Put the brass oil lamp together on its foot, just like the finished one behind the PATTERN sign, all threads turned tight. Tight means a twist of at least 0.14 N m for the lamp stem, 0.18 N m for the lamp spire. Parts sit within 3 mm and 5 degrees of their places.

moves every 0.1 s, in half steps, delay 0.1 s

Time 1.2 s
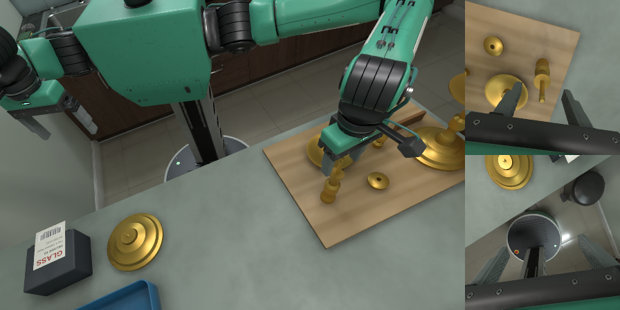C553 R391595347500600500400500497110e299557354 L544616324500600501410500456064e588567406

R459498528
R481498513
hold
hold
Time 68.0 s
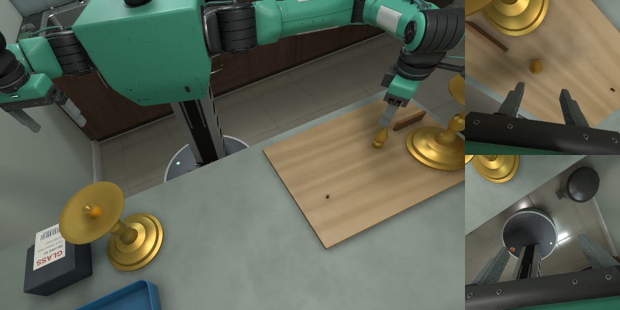C553 R381594354500600500400500497110e291560362 L586624363499600500438499422057e588594452

L506542503
L500518502
hold
hold
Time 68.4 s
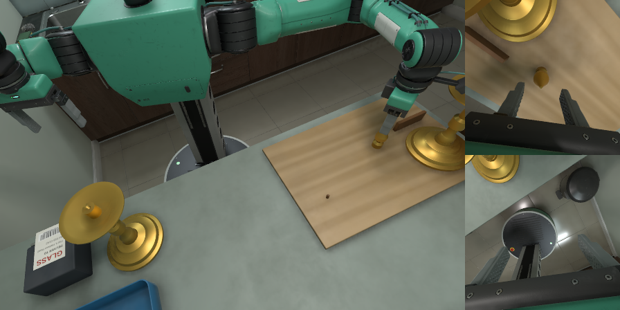C553 R381595353500600501400500497110e291560362 L589632364500600500438500422057e587594456

hold
hold
hold
L494496501
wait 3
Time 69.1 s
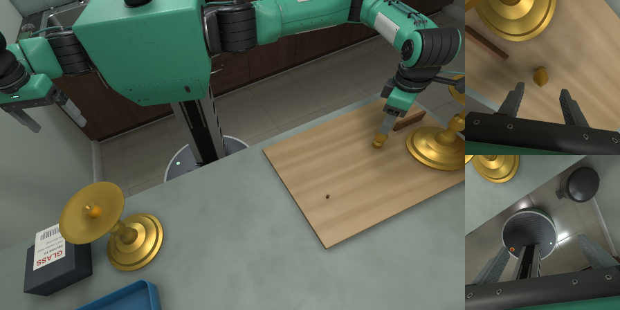C553 R381594353500600500400500497110e291560362 L588632364500600500438500422057e587594456

L498514502
L498532502
L499542504
L501544504
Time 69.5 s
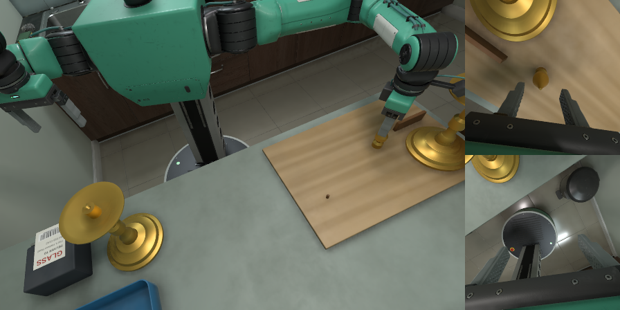C553 R381594353500600500400500497110e291560362 L588635364500600500438500422057e587594456

L501542504
L499538504
L498530502
L498524502500500500460e500506500
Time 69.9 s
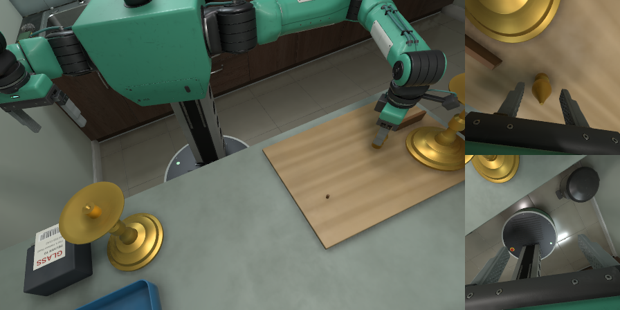C553 R382594353500600500400500497110e291560362 L589645364500600500438500422057e586593458

L498512502500500500460
L498502502498500500460
L498498502498500500468
L498494502
